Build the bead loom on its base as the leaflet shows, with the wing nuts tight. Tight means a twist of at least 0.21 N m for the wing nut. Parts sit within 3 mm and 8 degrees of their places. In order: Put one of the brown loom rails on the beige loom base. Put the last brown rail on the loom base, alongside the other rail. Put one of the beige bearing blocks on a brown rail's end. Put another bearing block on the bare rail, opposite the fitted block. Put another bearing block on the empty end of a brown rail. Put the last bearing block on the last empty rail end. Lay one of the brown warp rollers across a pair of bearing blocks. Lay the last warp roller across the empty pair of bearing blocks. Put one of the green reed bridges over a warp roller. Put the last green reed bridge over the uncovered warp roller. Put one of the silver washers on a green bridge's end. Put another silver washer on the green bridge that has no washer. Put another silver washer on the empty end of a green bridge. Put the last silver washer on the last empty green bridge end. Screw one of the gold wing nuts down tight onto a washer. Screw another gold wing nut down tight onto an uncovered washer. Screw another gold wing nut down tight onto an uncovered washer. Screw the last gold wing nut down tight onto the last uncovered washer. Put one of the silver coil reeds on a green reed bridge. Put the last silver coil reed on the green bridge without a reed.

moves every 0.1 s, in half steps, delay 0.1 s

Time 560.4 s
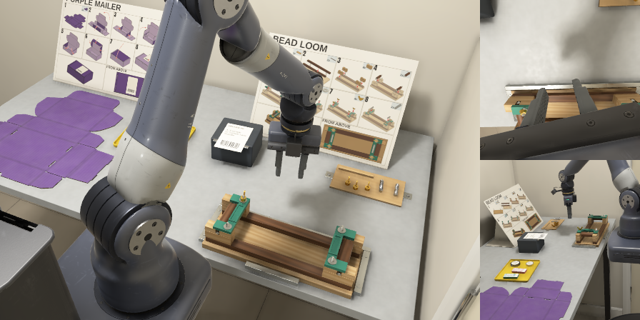C539 R538666444499600500600501495041e492547401

R615500546502412500500
R617504546502412500500
R614512544502414498500
R604528541502422498500
R589544534500434498500
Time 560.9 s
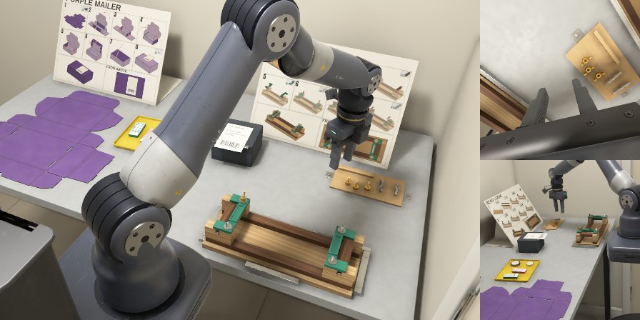C539 R569668456499600500571501570041e511563411

R564556524500448498500
R535560515502462500500
R515552507502474500500
R504536502502486498500
R500518500500494498500
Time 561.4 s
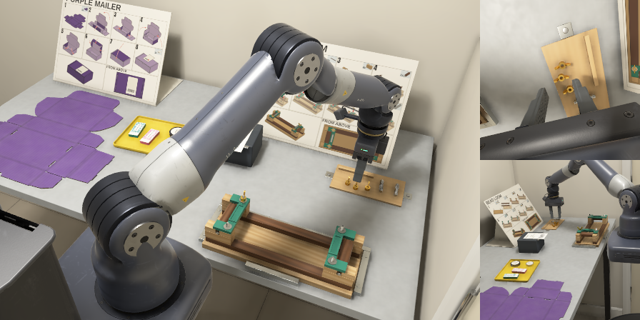C539 R582683461499600499539501592041e523581418

hold
hold
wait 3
R496498498
hold
hold
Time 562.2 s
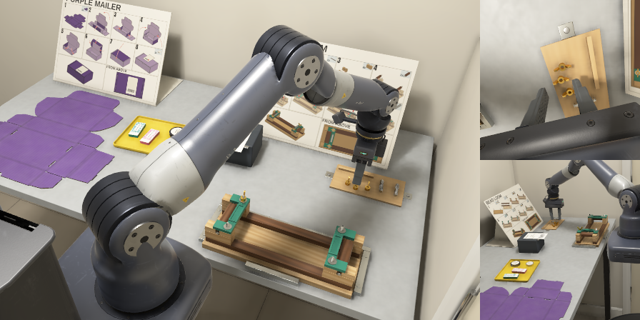C539 R582684461500600499538501593041e524582418

hold
R500512498502498500500
R502528498502496500500
R502534498500496500500
R500528500
R498520500
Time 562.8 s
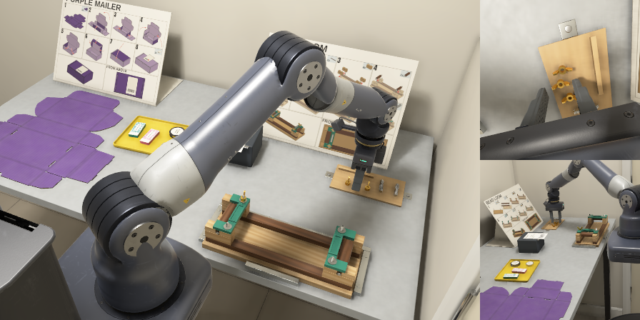C539 R582690461500600500536500593041e525585419

R498514498
R500508498
R500502498500500500460
hold
hold
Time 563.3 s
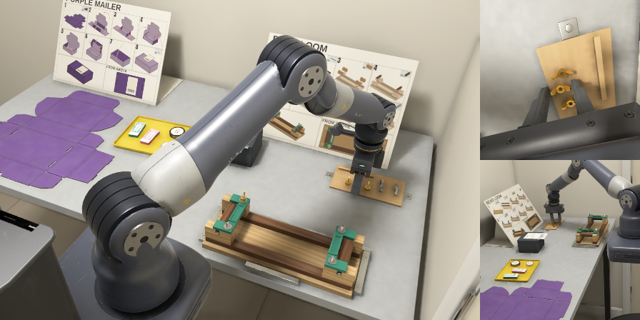C539 R582693461500600499536501593032e526587420

hold
R498494498
R498476498
R498454496500496500500
R493432489500492500500
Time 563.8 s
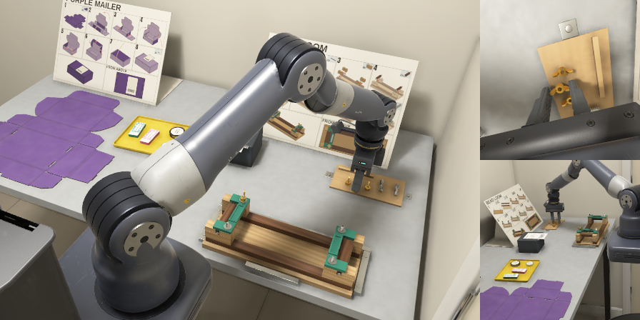C539 R582690461500600500535500594030e525586419

R488418475500488500500
R477414450500482500500
R467420427500476500500
R460438409500474502500
R455458400500474502500
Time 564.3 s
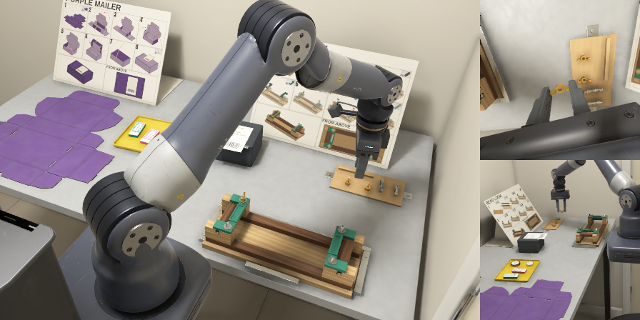C539 R577669448501600500519500598030e517568410

R452474394500474500500
R450484392498474500500
R453494398498478502500
R457500407500480502500
R465506423500484500500
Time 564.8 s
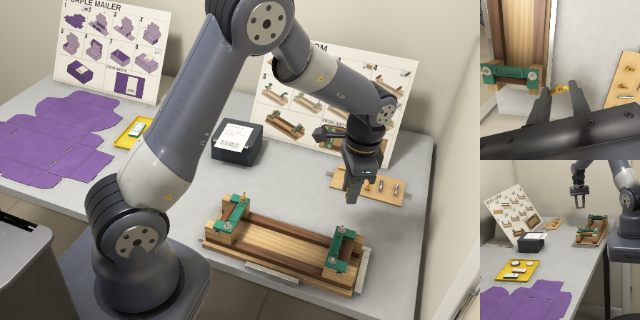C539 R564664420500600500496500600030e506552394

R472510438498490500500
R483518463498494500500
R492524483500496500500
R497518494
hold
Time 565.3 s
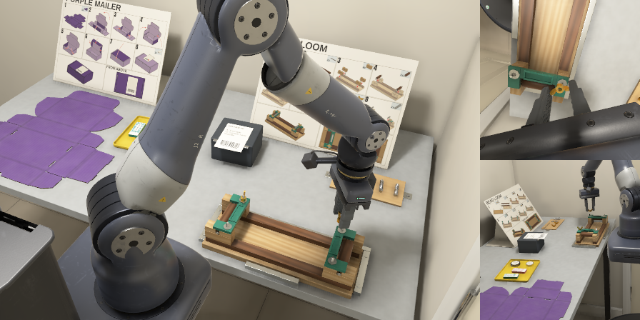C539 R559669409500600500488500599030e504549388

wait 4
R500500500
hold
hold
R500498500
hold
R502502500
R504504502
R506506501
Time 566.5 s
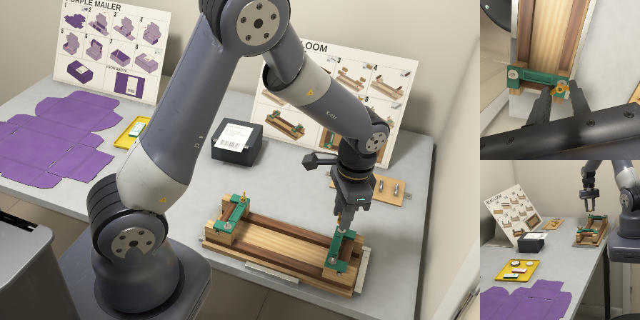C539 R559669409500600500489500599030e504550388

R506508501
R506510501
R506508501
R504508502
R500510500
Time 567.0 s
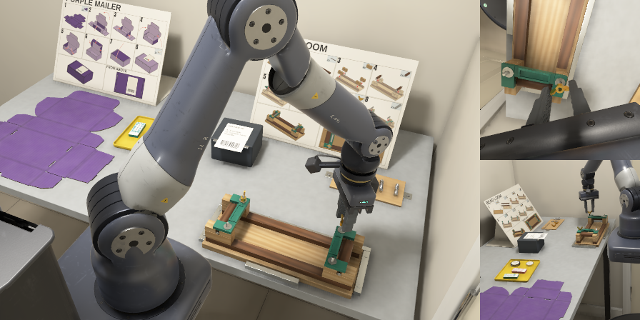C539 R561672410500600500489500599030e507551389

R500510500
R498510498
R500510498
R500510500
R500510500
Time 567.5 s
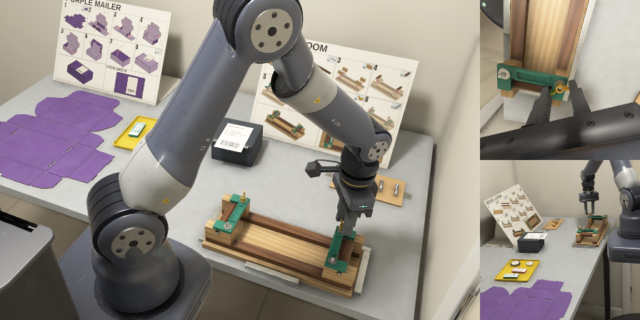C539 R561675410500600500489500599030e509553390

R500512500
R500500500
hold
hold
hold
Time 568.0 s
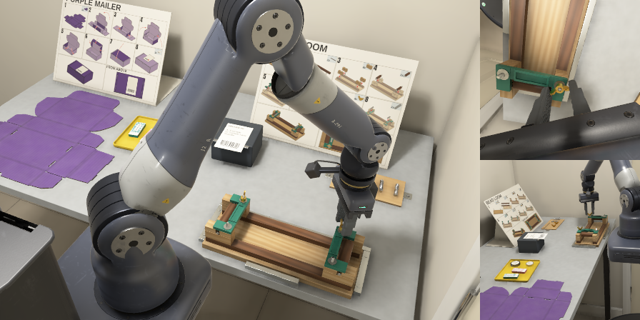C539 R561675410500600500489500599030e509553390

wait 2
R500500500500550500500
R500500500500600500500
R500500500500616498500
R500500500500616498500
R500500502500618500500
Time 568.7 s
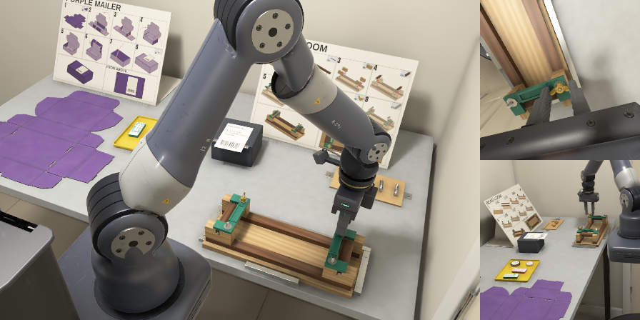C539 R561675409500600500555500583030e509553390

R500500502500618500500
R500500502500618500500
R500500502500618500500
R502500502500618500500
R502500502500620500500
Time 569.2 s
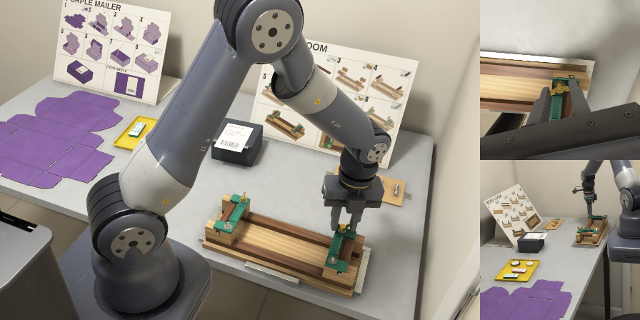C539 R561675410500600500599500487030e509553390

R502500502500620500500
R502500500500618498500
R502500500500618498500
R504500500500618500500
R504500500498620500500
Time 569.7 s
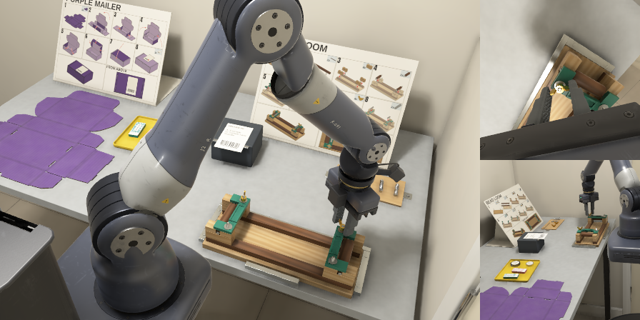C539 R561675410500600501531501405030e509553390

R504500500498620498500
R502500500498618498500
R502500498498618498500
R502500498498618498500
R502500498498618500500
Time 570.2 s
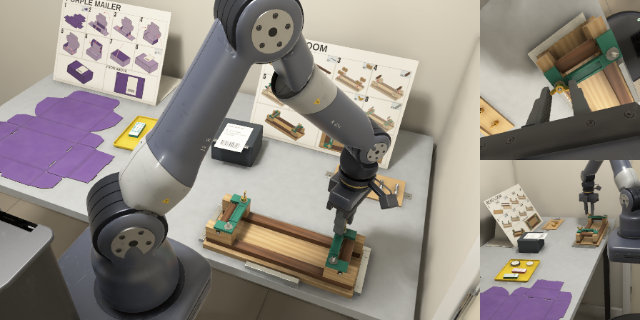C539 R561675410500600501428500431030e509553390

R502500498498618500500
R502500496498618500500
R500500496498620500500
R500500496498620498500
R500500496498620498500
